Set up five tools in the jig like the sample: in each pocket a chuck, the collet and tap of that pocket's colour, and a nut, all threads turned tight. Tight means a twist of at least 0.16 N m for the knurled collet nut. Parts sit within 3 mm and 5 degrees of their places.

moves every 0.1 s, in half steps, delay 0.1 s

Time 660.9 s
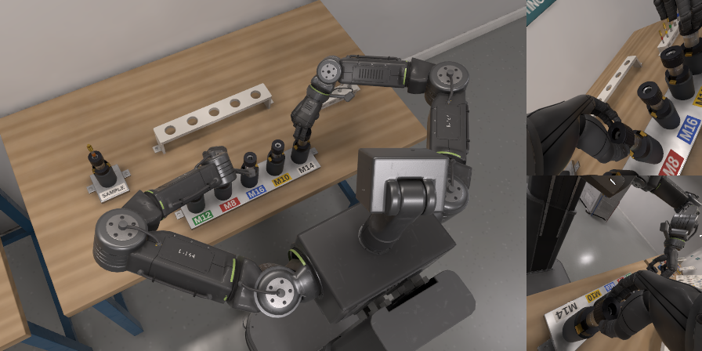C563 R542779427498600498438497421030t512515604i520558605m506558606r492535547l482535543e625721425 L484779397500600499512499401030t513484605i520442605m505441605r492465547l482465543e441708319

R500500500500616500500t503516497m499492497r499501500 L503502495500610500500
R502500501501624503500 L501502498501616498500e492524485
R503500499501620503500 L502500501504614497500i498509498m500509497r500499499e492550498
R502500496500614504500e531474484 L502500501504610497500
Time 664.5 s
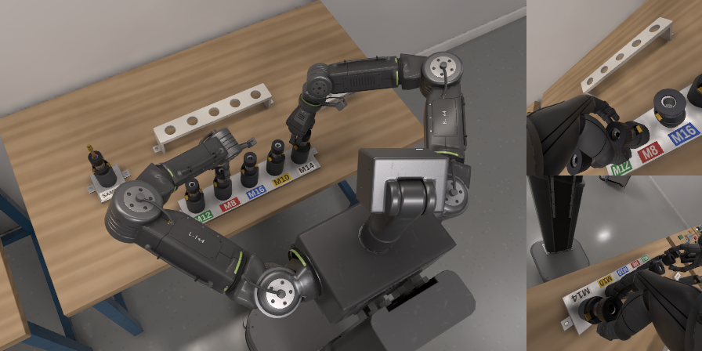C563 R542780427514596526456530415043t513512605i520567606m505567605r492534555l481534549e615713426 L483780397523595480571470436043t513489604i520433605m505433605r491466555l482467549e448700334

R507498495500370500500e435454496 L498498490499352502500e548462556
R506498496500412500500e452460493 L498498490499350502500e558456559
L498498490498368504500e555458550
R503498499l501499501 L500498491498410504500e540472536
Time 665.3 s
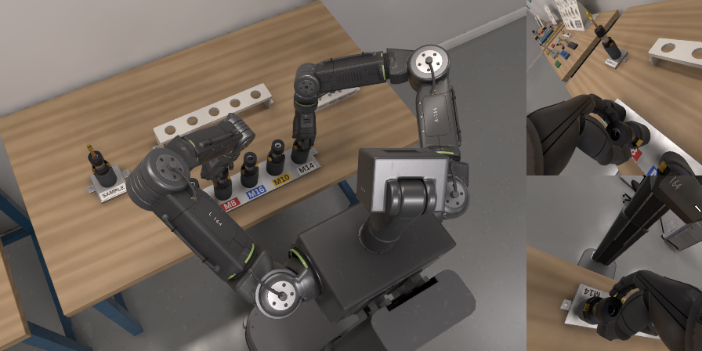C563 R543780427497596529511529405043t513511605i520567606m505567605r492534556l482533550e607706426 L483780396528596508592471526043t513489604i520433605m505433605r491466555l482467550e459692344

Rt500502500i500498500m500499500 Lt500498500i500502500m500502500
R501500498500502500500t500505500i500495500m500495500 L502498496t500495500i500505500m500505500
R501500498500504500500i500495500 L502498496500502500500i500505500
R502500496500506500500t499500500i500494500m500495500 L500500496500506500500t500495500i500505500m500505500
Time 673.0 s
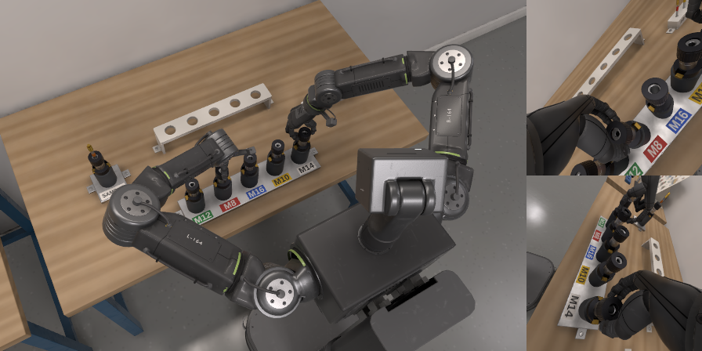C563 R542781428530595495406530514032t511515604i520560606m505561605r492534550l482533545e620704424 L484781397504595470513470405033t513484605i519439605m505439605r492467550l482467545e445703329

R504498505502654501500 L509500496501644498500
R507498504502656501500i499491498r500501498l500501499 L507498495501644498500
R508498502503656499500e456484502 L508498493501644498500r500499499l500499499
R509498500503656499500e445482501 L506500492501644498500
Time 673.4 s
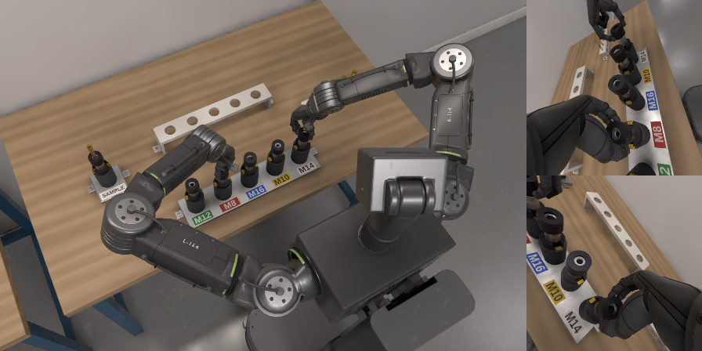C563 R542781428515595474450530581032t512516605i520561605m505561605r492535548l482535543e618702424 L484781396482595476441470425033t513484605i520439605m505439605r492467549l482466544e444708328

R510498498503656499500e436476499 L506500492501644498500
R509498496503656499500e428474495 L505500489500646500500e513524540
R509498496502656496500e420464489 L504498488500646500500r499499499e518516545
R508498493502646496500e419456483 L501498489500646500500e525500548
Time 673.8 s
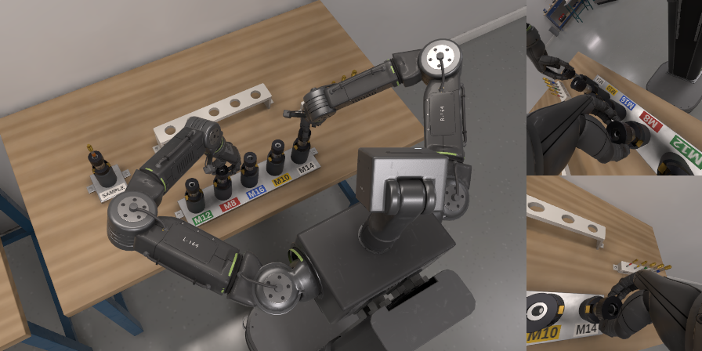C563 R543781428489595471530530590032t513516605i520561605m505561605r492535548l482535543e608697423 L484781396470595497405470491033t512484605i520439605m505439605r492466548l482465543e445713333

R505498494502606496500e437466484 L501500489500646500500e533472555
R505498496501560498500e462480490 L500500491500638500500e543448556
L499498493500600500500e536452543
hold
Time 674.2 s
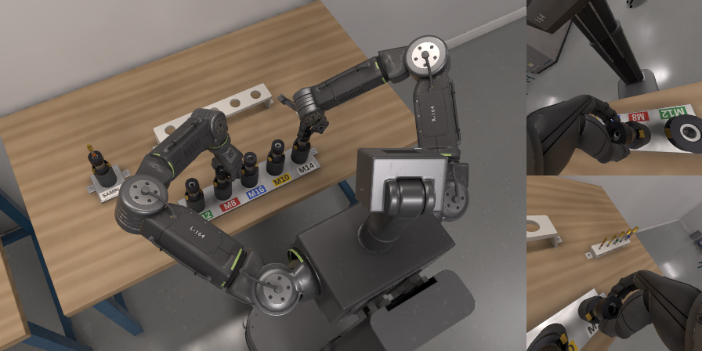C563 R543781428479596479568530568032t513515605i520560605m505561605r492535548l482535543e601692421 L484781395477596518424471559033t512485605i520439605m505440605r491465547l482465543e450707340

hold
hold
hold
hold
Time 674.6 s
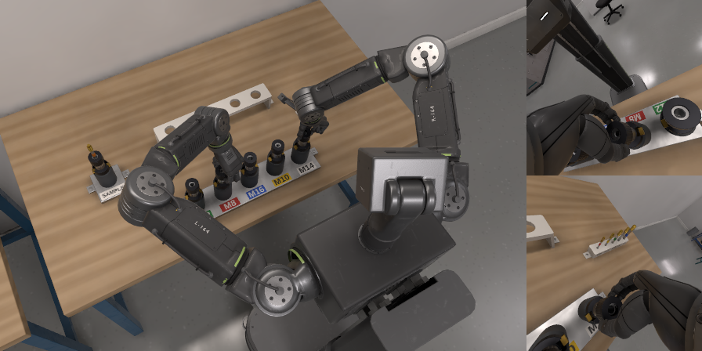C563 R543781428479596479568529567032t513515605i520560605m505560605r492535548l482535543e600692421 L484781395479596520430471566033t512485605i520439605m505439605r491465547l482465543e451705341

R501498498500492500500t501507499i499495499m500497499 L501498498500492500500t500492499i499503500m500503500r500499500
R499498497500478500500t500501500i500499500m500499500 L503498499500478500500t499500500i500501500m500501500r500500499
R498498499500438500500t500499500i500501500m500501500 L503498499500442500500t500501500i500499500m500499500r500501500e495494488
R496498500500396500500t500499500i500502500m500502500 L504500502502402501500t501501500i500499500m500498500r500501500
R494498499500364500500t500498500i500502500m500502500e554520509 L504498505502374501500t501501500i500497500m500498500
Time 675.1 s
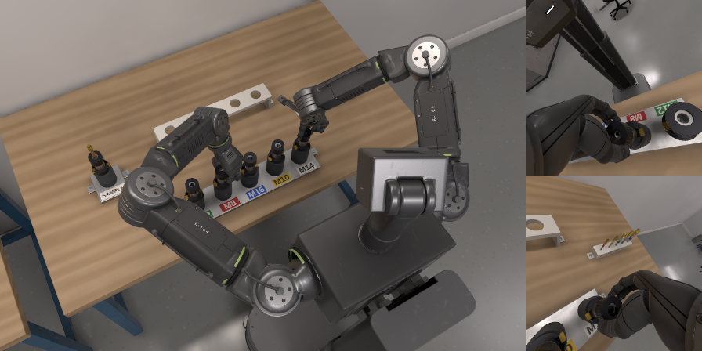C563 R543781428483596476554530579035t513514605i520562606m505562605r492535548l482535543e603692421 L484781395476596515419471552036t511487605i520439605m505438605r491465547l482465543e450704340

R492498498500350500500t499497500i500502500m500503500e574548517 L502498505500360500500t501502500i500497500m500497500r500499500e481494463
R493498496502346501500t500497500i500503500m500504500 L502498505500356500500t501503500i500497500m500497500e480498461
R495500497501344503500t500498500m500503500e574558513 L499498506501354498500m500497500r500500501l500500501e479504458
R496500495501342503500 L499498506501354498500t500501500i500498500r500501503l501502502e480506461
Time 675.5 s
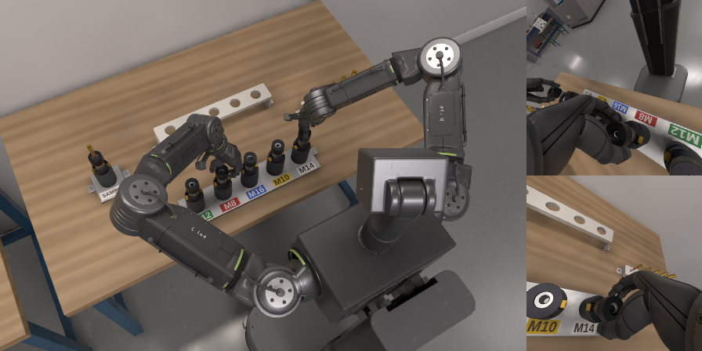C563 R542781428507595471478530593042t513511605i520565606m505566606r492535548l482535543e614699423 L484781396470595493407470481041t513489605i520435605m505435605r491465547l482465543e447703333

R496500495501342503500i500502500r500500502l500500501e551546506 L497498505503354499500t500499500l500502504e483504467
R496500494501344503500t499501500i500501500r500499505l500499504 L497498505503354499500r500501505l500501503e487502473
R497498492501344503500 L496498503503354499500r500500504l500500502e489508481
R499498493501344503500l500499502 L495498502503354499500l500500501
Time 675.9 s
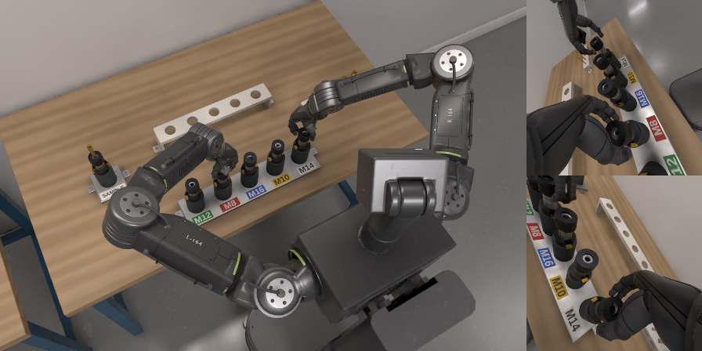C563 R542781427527595487414530542043t513511605i520567606m505567606r492534551l482534545e621705424 L484781396484595474450469419043t513489605i520434605m505434605r492467552l482467547e445704329

R500498491499344502500r500500502l500500501 L493498501503352499500r500500502l500500501
R502498492499342502500r500500502l500500501 L494498499503352499500r500500502l500500501
R505500491497342501500e471542512 L495498497502352501500l501500501
R505500491497342501500r500500502l500500501e459526510 L495498497502354501500l501500501
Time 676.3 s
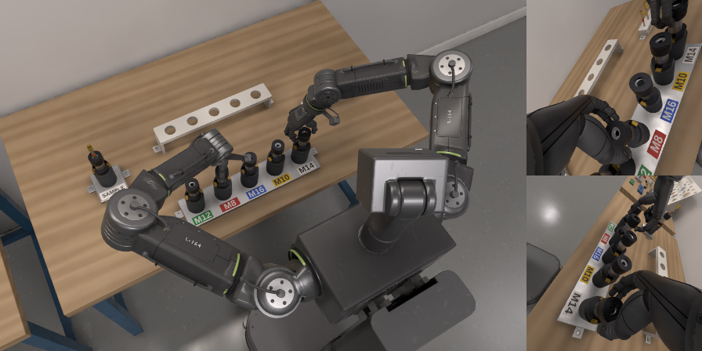C563 R542781427528595513413531461043t512512605i520567606m505567606r492534554l481534547e620712426 L484781396509595471526470408042t513489605i520434605m505434605r492466555l482467548e446703330

R506500492497342501500l501499502e449514508 L494498495501354503500l500500501e531478549
R506498492497342501500l501499502e439486505 L495498493501354503500l500500502e538472553
R507498495497350501500e432456497 L496498489499352502500e547462558
R506498496499390502500e445454494 L499498488499352502500e556454558
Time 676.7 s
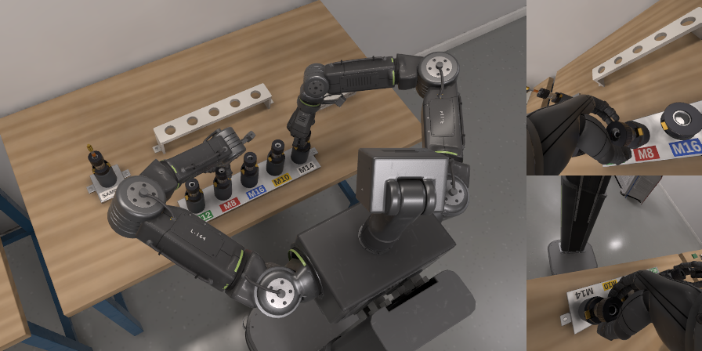C563 R543781427508596529475530408043t512512605i520567606m505567606r492534555l482533549e611711427 L483781396527595487585470456042t513489605i520434605m505434605r492466555l482467550e451699337

R504498497500438500500 L499498488499360502500e558454554
L500498491498398504500e544466541
Le528482525
L502498496499476502500
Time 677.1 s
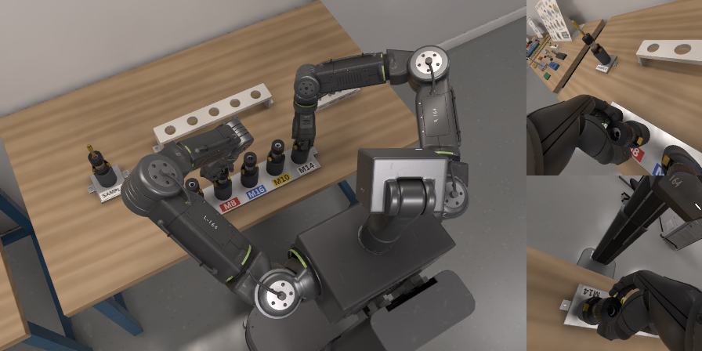C563 R543781427496596529510529405043t512511605i520567606m505567606r492534556l482533550e607707426 L483781396529595507593470521042t513489605i520434605m505434605r492466555l482467550e458693344

R501498498
hold
hold
L501498498
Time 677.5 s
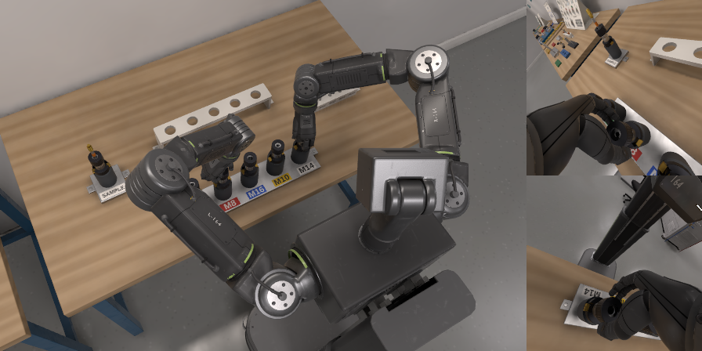C563 R543781427497596529511529405043t512511605i520567606m505567606r492534556l482533550e607706426 L483781396528596508592471527042t513489605i520434605m505434605r492466555l482467550e458692344

Rt500505500i499495500m500495500 Lt500495500i500505500m500505500
L501498498500502500500
R501498498500502500500t500501500i500494500m500495500 Lt500495500i500505500m500505500
R501498498500504500500t500499500i500494500m501494500 L501500498500504500500t500500499i500505500m500505500
R500498496500512500500i500494500m501495500 L501500498500510500500t500498500i499500500m500501500
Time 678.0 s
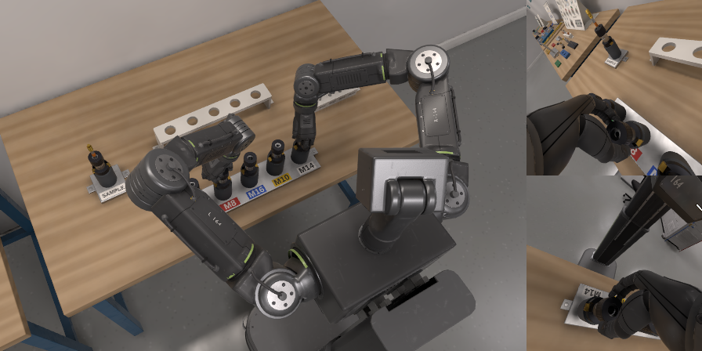C563 R543781427497596529510529405036t512513605i520562606m505562606r492534556l482533550e607706426 L483781396528596508592471526035t513486605i520438605m505438606r492466555l482467550e458692344

R499500497500522500500t500502500i500498500m500499500 L501500498500520500500t500492499i499502500m500503499r500500499l500500499
R498500499500550500500t501509499i500497499m500498499r500500499 L502498501500548500500t500486498i499504499m500505498r500500497l500500498
R496500500500588500500t502516498i499495499m499496498r500500497l500500498e521490497 L501498503500584500500t500483497i500507499m500507498l501500498e486500479
R495498502500622500500t502518496i499493498m500493497 L500500504500616500500t500485497l501500498
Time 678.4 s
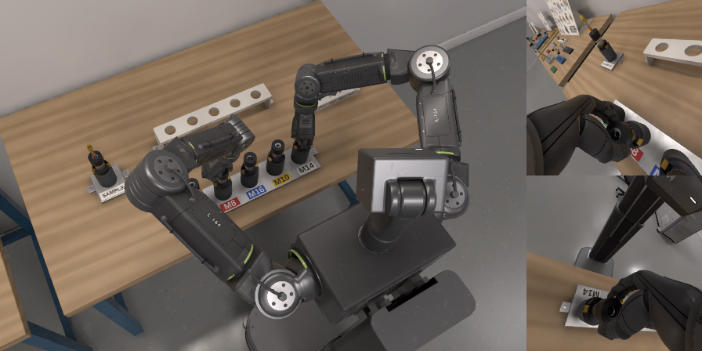C563 R543781427502596529494529405034t512513605i521560606m505560606r492534555l482533550e609706426 L483781396529596503595471511033t513484605i520438605m505439605r492466554l482467549e457692343

R493498501500644500500t503516497i499492498l501500498 L502500505500634500500t500484496i499508498m500509497r500500498l501499498e461522458
R495498502500652500500t503516497i499490498m500491498r500500498l501501498e546490494 L504500505500640500500r500500498e448546449
R496498503500654500500m500490497r500500498e546496494 L506498505501644498500r500500498l500500498e443560444
R498498504501654503500i498490498r500500498l500500498e543500495 L505498503501644498500e448562444
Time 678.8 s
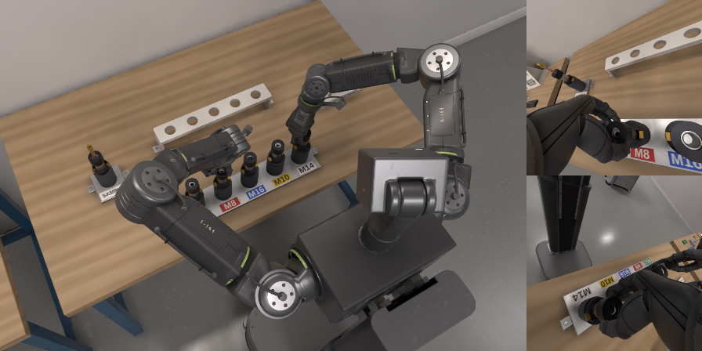C563 R542781427523595519429530437032t512515604i521560606m505561605r492534552l483533547e616704425 L483781396524596482578470444032t513484604i519439605m505439605r492466551l482466547e450698335

R500498504501656503500e534500495 L506498501501644498500i500507499r500500498l500500498
R502498505501656503500r500500498l500500498e524504497 L507498499502644501500
R503498504501656503500 L510498498502644501500
R504498505502656501500 L508498497503644499500t500484497r500499498l500499498
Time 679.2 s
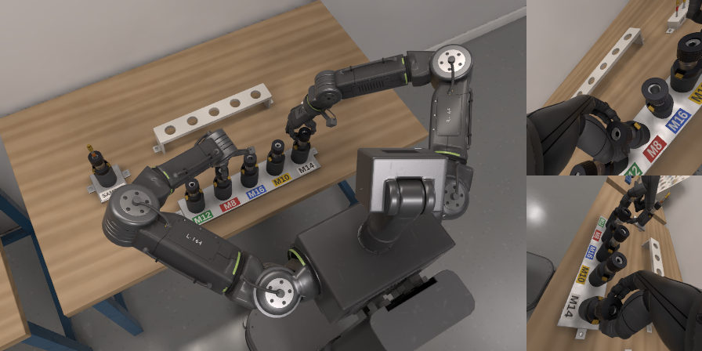C563 R542781428530595495406530514032t511515605i521560606m506561605r492534550l482533545e621704424 L484781397504595470513470405032t513484604i520439605m505439605r492466549l482466545e445704329

R505498503502656501500t504516497r500501498l500501499 L509498496501644498500
R508498502503656499500 L508500493501644498500
R509498500503656499500e452486502 L508498493501644498500
R509498500503654499500e439480501 L506498492500644500500r500499499
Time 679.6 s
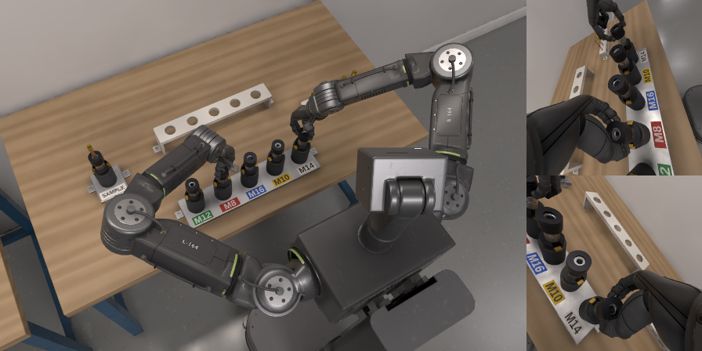C563 R542781428515595474450530581032t512515605i521560606m506561605r492534548l482534544e617701424 L484781396481595477441470425032t513484605i520439605m505439605r492465547l482465543e443710328

R510498498503654499500e433478500 L505498491500646500500e511528535
R509498496501656498500e425468493 L505498489500646500500e516516544
R510498494501656498500t503516497r499501499l500501499e416458484 L503500490501646498500e521510547
R508498493502630496500e426460483 L501500489500646500500e529486553
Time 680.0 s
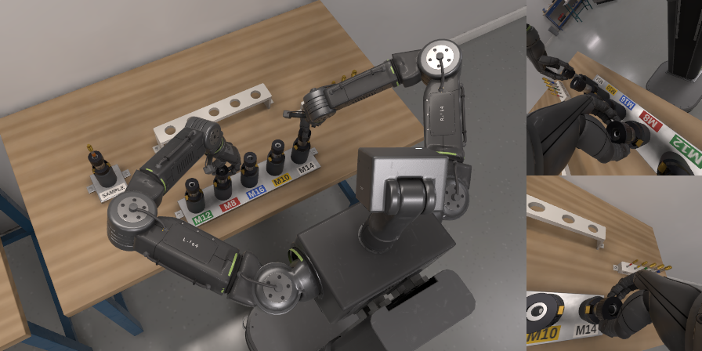C563 R543781428489595472530530590032t513515605i521560606m506561605r492535548l482534543e606696423 L484781396470595497405470491032t513484605i520439605m505439605r492465547l482465543e445713334

R505498494502584496500e451474486 L500500491500644500500e538458557
L499498493500620500500e543446553
L501498494497576501500
L500498496499538502500m500507499r499499500
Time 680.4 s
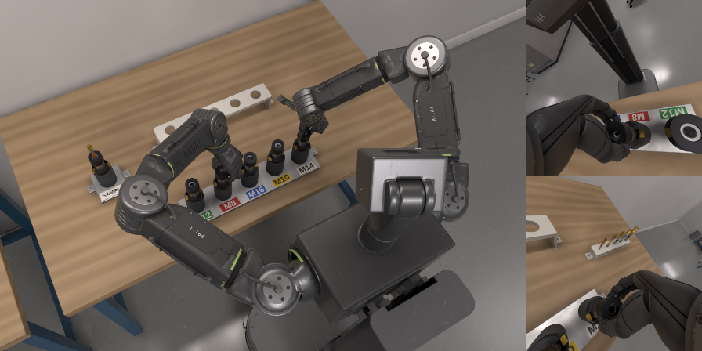C563 R543781428479596480568529568032t513515605i521560606m506560605r491535547l482535543e600693421 L484781396477596518424471558032t513484605i520440605m505439605r492465547l482465543e450706341

hold
hold
hold
hold
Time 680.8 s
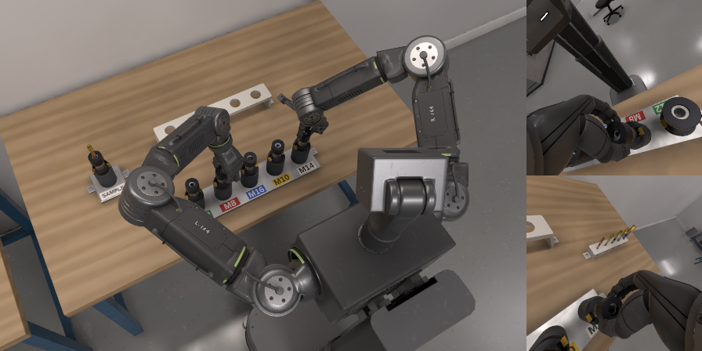C563 R543781428479596480569529567032t513515605i521560606m506560605r491535547l482535543e600693421 L484781395479596520431471566032t513484605i520440605m505439605r491464547l482465543e451705342

R502496496499492502500t501512498i499492498m499493498r500501500 L501498498500492500500t500488498i499505499m500506498
R501496498499478502500t500504500i500497500m500498500 L501498498500478500500t500496500i500502500m500502500
R498498499500438500500t500499500i500501500m500501500r500499500 L503498499502440501500t500501500i500499500m500499500e493496487
R496498500500396500500t500499500i500501500r500499500 L505498503502402501500t501501500i500499500
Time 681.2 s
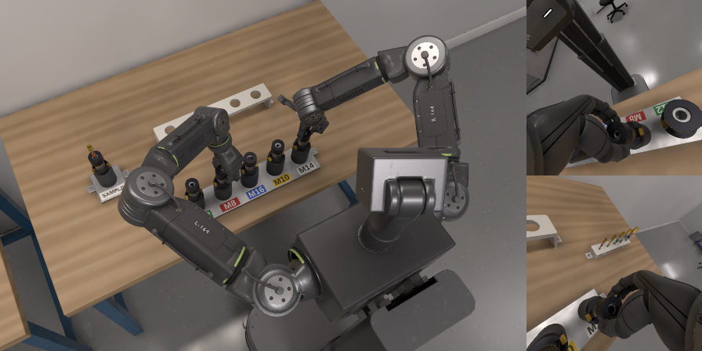C563 R543781428482596477560529575034t514514605i521561606m505561606r491536547l482535543e602693421 L484781395477596517423471557034t512486605i520439605m505439606r491464547l482465543e451705341

R494498499500364500500t500498500i500502500m500502500 L504498505502374501500t501501500i500498500m500498500
R492498498500350500500t500498500i500502500m500502500e569542515 L502498505500360500500t501501500i500497500m500497500
R493498496500344500500t500495500i500505500m500505500r500500501l500499501e577552517 L499498506500354500500t501503500i500496500m500496500e482492460
R493500496500344500500t499498499i499505499m500505499r500499503e574554513 L499498506501354498500e479500458
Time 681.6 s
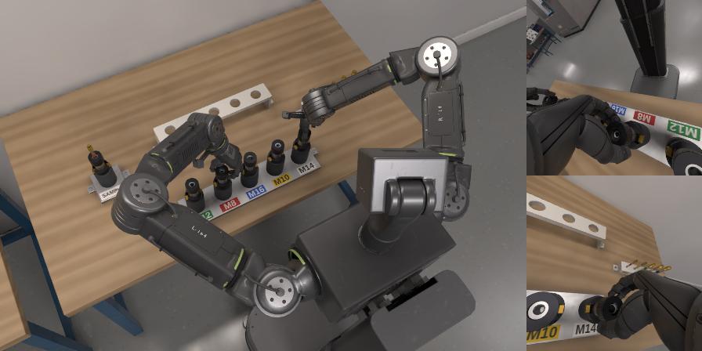C563 R542781428504595470489530595040t514512605i521565606m505565606r491535547l482535543e611697423 L484781396470595496405470491040t513488605i520436605m505436606r491464547l482465543e448703335

R496500495499342502500l500498504e565554508 L499498506503354499500t500501500i500497500m500497500r500501503l500500502e478508460
R496498495501342503500t499501500i499501500m500501500r500499506 L497498505503354499500l500501503e483504467
R496498494501344503500i500499500m500499500l501498503 L495498504503354499500t500499500r500502506l501502505e489502474
R497500492501344503500t500501500l501499502 L496498503503354499500r500500504e494502486
